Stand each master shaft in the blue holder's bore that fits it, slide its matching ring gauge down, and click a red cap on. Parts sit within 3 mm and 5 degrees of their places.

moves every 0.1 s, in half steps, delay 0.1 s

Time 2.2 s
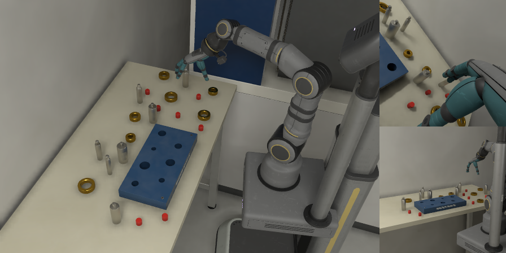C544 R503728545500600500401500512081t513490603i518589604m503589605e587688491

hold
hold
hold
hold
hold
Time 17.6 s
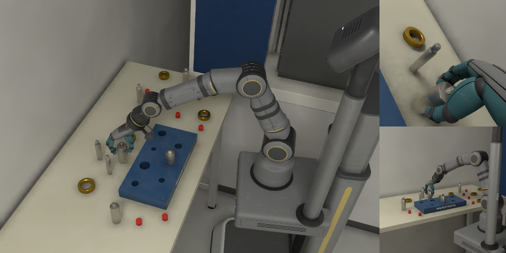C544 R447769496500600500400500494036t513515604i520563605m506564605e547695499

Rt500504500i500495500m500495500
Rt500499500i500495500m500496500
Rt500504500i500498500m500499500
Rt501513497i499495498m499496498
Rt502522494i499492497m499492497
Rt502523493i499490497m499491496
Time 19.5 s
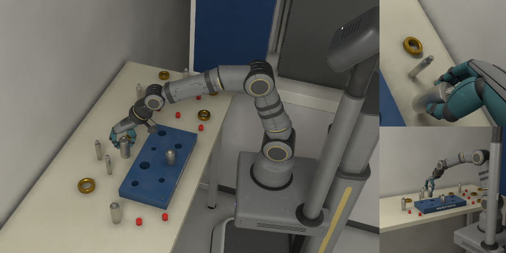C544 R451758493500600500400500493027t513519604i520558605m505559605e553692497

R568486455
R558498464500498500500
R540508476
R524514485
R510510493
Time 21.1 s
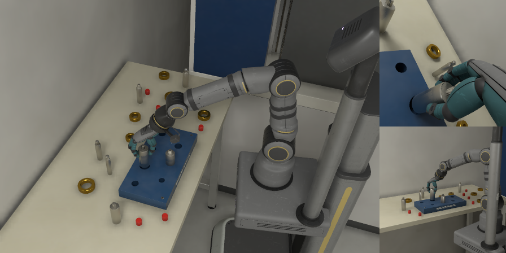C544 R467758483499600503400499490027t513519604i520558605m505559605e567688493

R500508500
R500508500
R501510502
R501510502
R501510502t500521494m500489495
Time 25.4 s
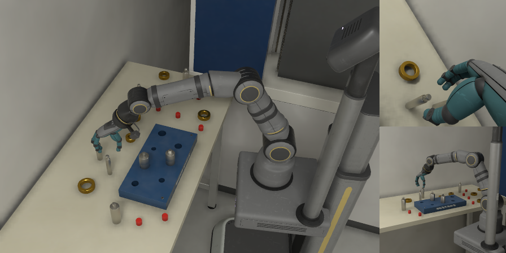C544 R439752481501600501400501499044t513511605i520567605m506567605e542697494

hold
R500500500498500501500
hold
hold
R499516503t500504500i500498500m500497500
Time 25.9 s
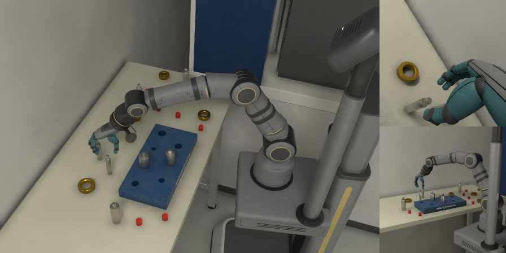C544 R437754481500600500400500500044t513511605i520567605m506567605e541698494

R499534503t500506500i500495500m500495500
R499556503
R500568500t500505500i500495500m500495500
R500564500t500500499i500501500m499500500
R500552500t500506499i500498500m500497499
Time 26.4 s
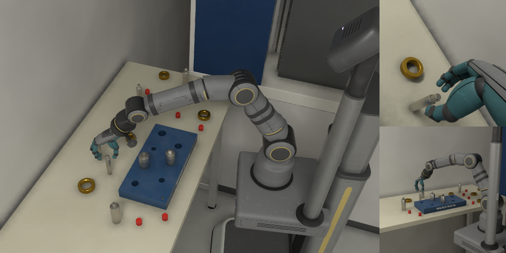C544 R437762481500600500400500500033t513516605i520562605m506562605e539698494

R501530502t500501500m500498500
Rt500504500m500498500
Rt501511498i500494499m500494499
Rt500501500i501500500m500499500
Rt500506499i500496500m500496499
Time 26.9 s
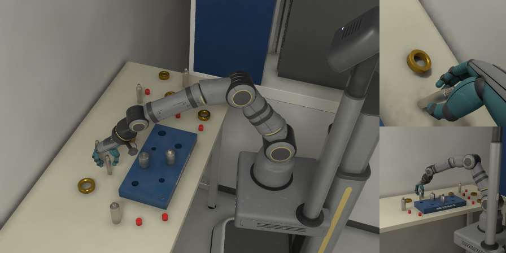C544 R437769481500600500400500500025t513521604i520560605m505559605e538699494

Rt499494501i500502501m500503501
Rt499499501i500499501m500499501
Rt500501501i500496500m500497501
hold
Rt500505500i500494500m500495500
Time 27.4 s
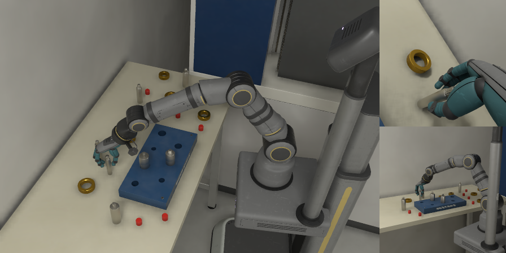C544 R437769481500600500400500500020t513523604i520556605m505556605e538699494

Rt500505500i500495500m500495500
Ri500495500m500495500
Rt500504500i500494500m500495500
Rt500499500i500494500m500500499
Rt500504499i500499499m500498499
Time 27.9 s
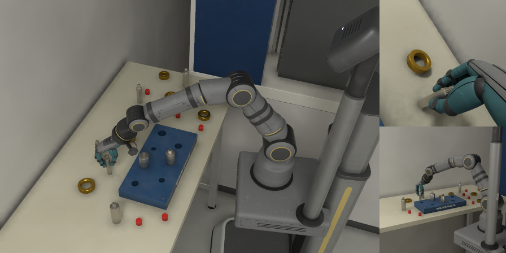C544 R437769481500600500400500500011t513526605i520549606m505550606e538699494

Rt501510497i499498498m500496498
Rt501513496
Rt501511497i499497499
Ri499496499m500495498
Ri499495499
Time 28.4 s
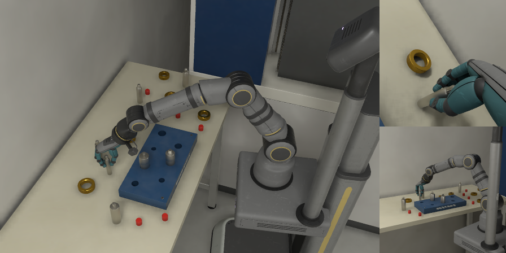C544 R437769481500600500400500500009t513528604i520550605m506550605e538699494

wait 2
R500490500
R501480502
R512468508
R527460517
R556456532
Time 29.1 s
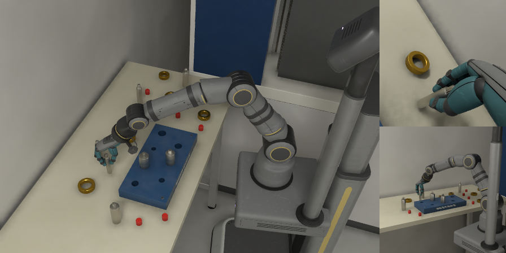C544 R438766482500600500400500500009t513528604i520549606m506550605e539699494

R577456547t501511496i499495498m499494497
R596462559t501513496i499494498m499493497
R603468562
R601476561
R594482555
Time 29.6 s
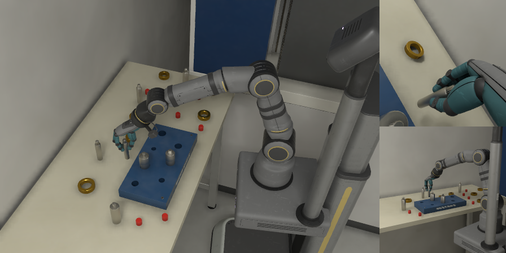C544 R454758491499600500400499500008t513529604i520549605m505550605e556690496

R579490546
R565496539
R547504527
R530510519
R516508511
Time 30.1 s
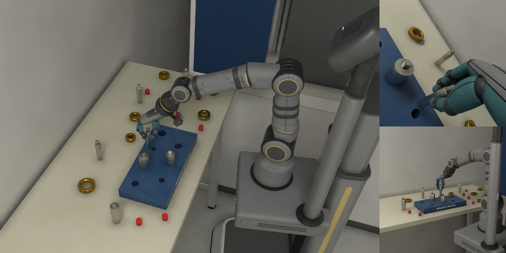C544 R471756501499600500400499500008t513529604i520549605m505550605e572687493

hold
hold
hold
R498500501
R498504501
R498508501
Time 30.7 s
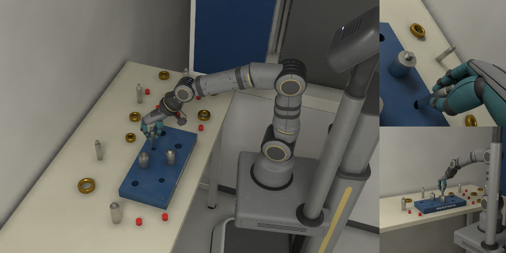C544 R473757502500600500400500500008t513529604i520549605m505550605e573687493

R500510500
R500512500
R500512500
R499512503
R499512503
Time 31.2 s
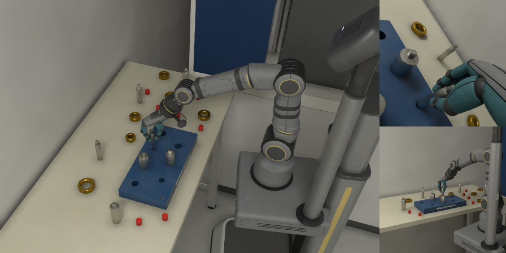C544 R473759502500600500400500500008t513529604i520549605m505550605e572687493

R499512503
R500512500
R500512500
R500512500i498493497
R501512502
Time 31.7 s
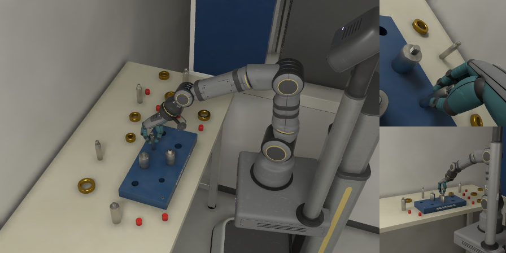C544 R473762502500600500400500500008t513529604i520549605m505550605e571688493

R501512502
R501512502
R501512502
R501512502
R501512502
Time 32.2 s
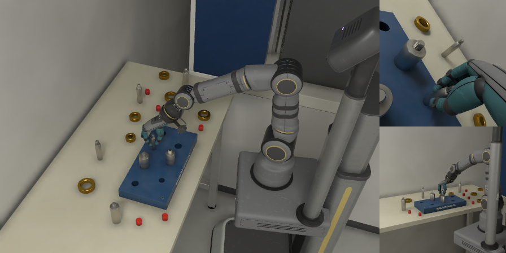C544 R473765502500600500400500500008t513529604i520549605m505550605e570688494

R499512503
R498508501
hold
R498500501
Rt500513496i499494498
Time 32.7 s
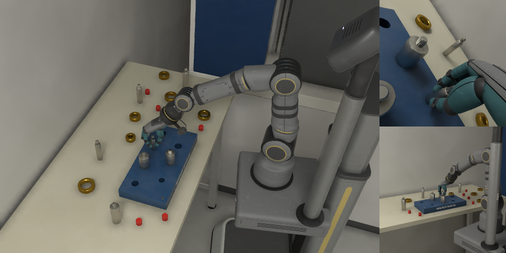C544 R473767502500600500400500500008t513529604i520549605m505550605e570688494

R501500502
hold
hold
R498500501
Rt500512496m500494498
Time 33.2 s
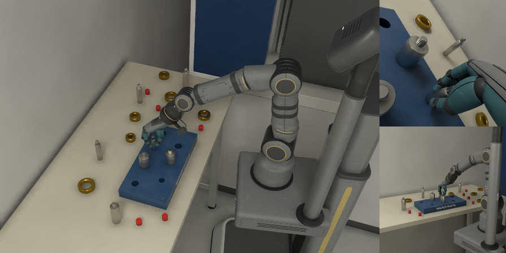C544 R473767502500600500400500500008t513529605i520549605m505550605e570688494

Rt500506498i499497499m500497499
R500498500t500499500i500501500m500500499
R500494500m500501500
R500488500t500499500i500502500m500502500
R499472503t500498500i500502500m500502500
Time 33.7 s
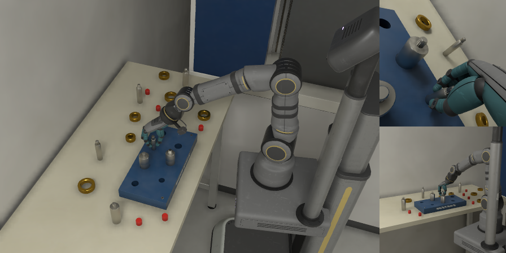C544 R473766502500600500400500500011t513527605i520550605m505551605e570688494

R499454503t500497500i500503500m500503500
R496428502t500491500i500509500m500508500
R493404499500502500500i500509500m500508500
R472394497
R446400495
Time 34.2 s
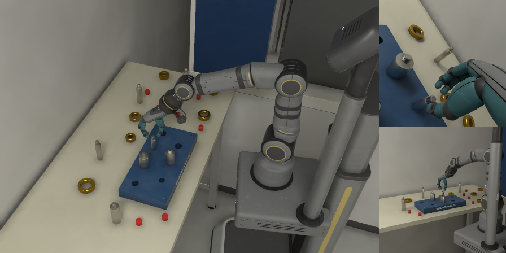C544 R472752502500600500400500500028t513519605i520559605m505559605e573687493

R413430495500502500500
R389466492
R377500488
R375524489500502500500
R380536489
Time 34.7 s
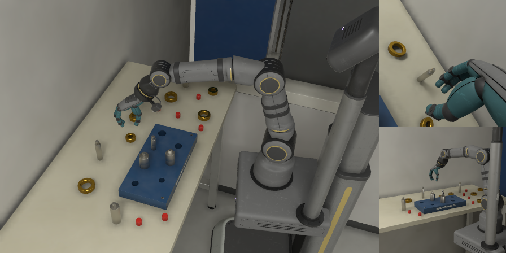C544 R452742500501600500400501501031t513517605i520561605m505561605e559690497

R387540491501502502500
R403540492
R419538494
R443534494
R465530496
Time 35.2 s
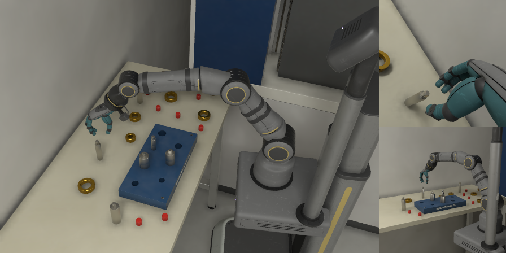C544 R430750498501600501400501503031t513517605i520561605m505561605e536702499

R484522498
hold
hold
hold
R499502503
R499516503
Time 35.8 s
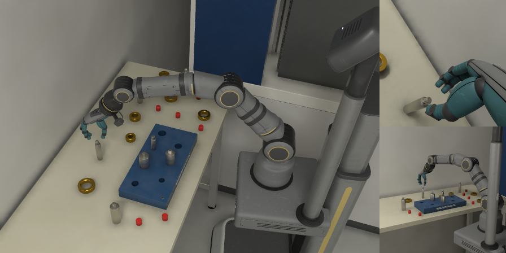C544 R427754498500600501400500502031t513517605i520561605m505561605e531705499

R499534503498502501500
R501554502
R500566500
R500564500
R500552500
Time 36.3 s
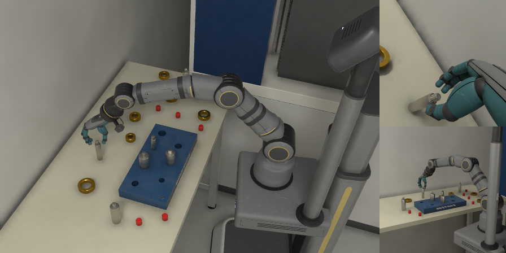C544 R427762498500600500400500503031t513517605i520561605m505561605e531706499

R501530502
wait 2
R500500500
hold
Rt500505500i500498500m500497500
Rt500507500i500495500m500495500
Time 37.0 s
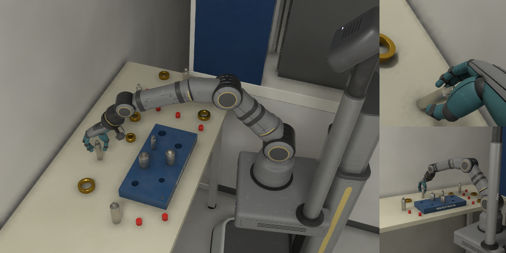C544 R427769498500600500400500503031t513517605i520561605m505561605e530707499

hold
Rt500506500i500495500m501495500
Rt500505500i500495500m501495500
Rt500505500i500495500m500495500
Rt500506500i500495500m500495500
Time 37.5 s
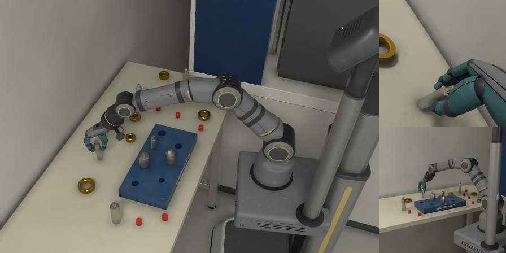C544 R427769498500600500400500503017t513525605i520555605m506554605e530707499

Rt500501500i500495500m500500499
Rt500506498i499499499m500498499
Rt501512496i499497499m500495498
Rt501516495i499496498m499493498
Rt501512497m499494498
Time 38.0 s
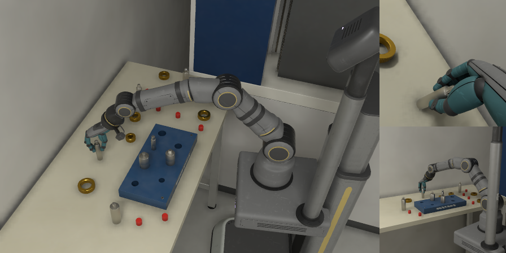C544 R427769498500600500400500503013t513527605i520552605m506553605e530707499

hold
Rt501511496
Rm500493497
hold
Rt501512496
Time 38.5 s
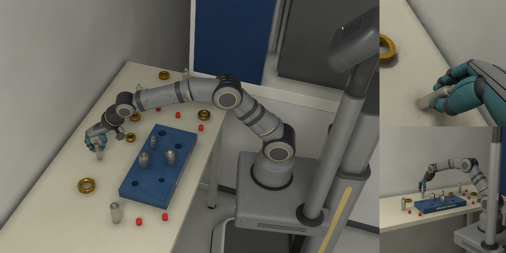C544 R427769498500600500400500503012t513528605i521551605m505553606e530707499

hold
R501496502i498495498
R501490502t501513496
R500480500
R507462497i499494498m500493497
R518446490
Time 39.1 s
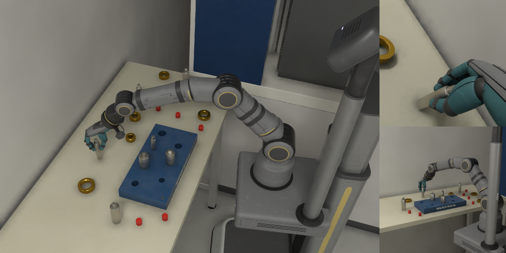C544 R427767498500600500400500503012t513528604i520552605m505552605e530706499

R542430477500498500500t501514495m500492497
R567424464500496500500
R587426453500494500500
R599432448502494499500
R604440444502494499500
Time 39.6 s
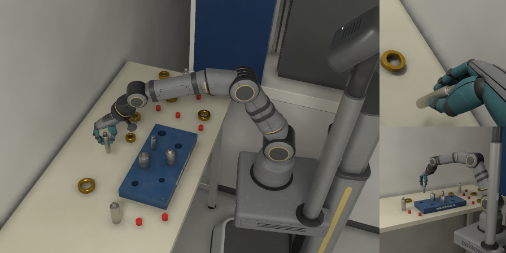C544 R439752491499600500400499501011t513528604i520552605m505553606e541698497

R608444442499494498500
R608452442499492498500
R610460441499492498500
R611476440
R611496440499494498500
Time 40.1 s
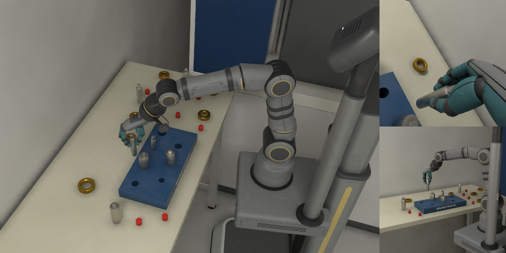C544 R462742478499600500400499496011t513528604i520552605m505553606e564688493

R599526448499494498500
R579552457499494498500
R552568473501496497500
R529570485501496497500
R513558494
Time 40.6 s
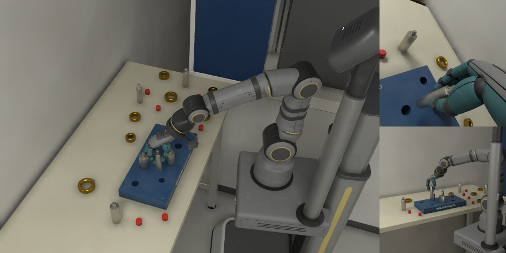C544 R480750469499600500400499492011t513528604i520552605m505553606e581688491

R505540498
R502522499
hold
hold
hold
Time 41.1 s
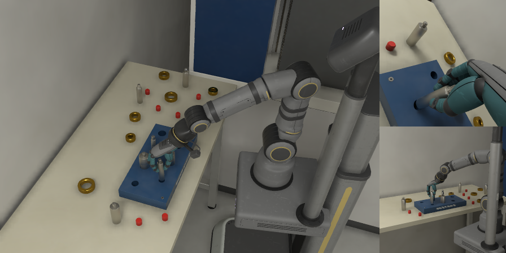C544 R482757468500600501400500491011t513528604i520552605m505553606e580688490

hold
R501502502502500504500
R503506501503498507500
R503510501503498507500t500513496m500491496
R503510501502500504500
R499510503
R499512503
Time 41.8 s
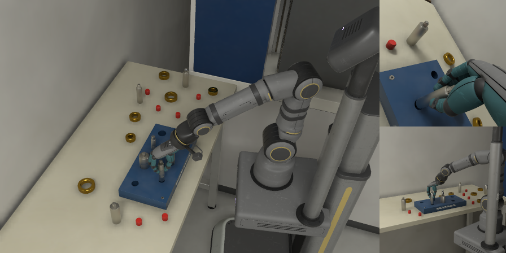C544 R482759468496600502401496490011t513528604i520552605m506552605e581688490

R499512503
R499512503
R501510502
R500512500
R500512500
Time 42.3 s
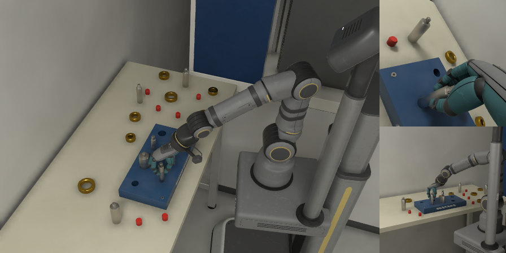C544 R482762468496600502400497491012t513528604i520551605m506552605e580688490

R498512501
R499510503
R499510503
R501510502
R500512500
